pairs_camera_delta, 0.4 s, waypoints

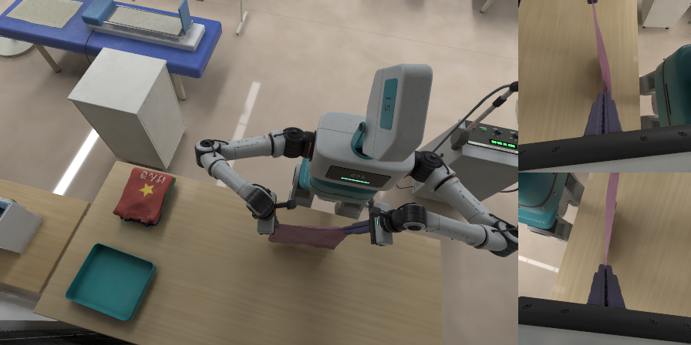R 57 185 1057, 22 40 89, -8 92 -39, 2. L 316 207 1055, -48 31 82, 8 -92 39, 2. Base. Camera 2100, 2 -46 -89

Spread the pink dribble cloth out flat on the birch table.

R: position x=-3 y=+40 z=-10 rotation rx=-1.1 ry=-0.1 rz=+0.0 grip=-2 | L: position x=-3 y=+40 z=-10 rotation rx=-0.9 ry=-0.2 rz=+0.1 grip=-2
